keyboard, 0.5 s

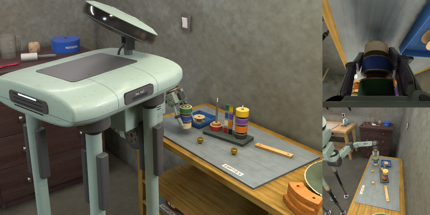R 112 795 1824, 38 87 -32, 64 0 76, 57. Base. Camera 866, 0 37 93, 100 0 0

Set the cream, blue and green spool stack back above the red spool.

> d45 r102 s1 x4
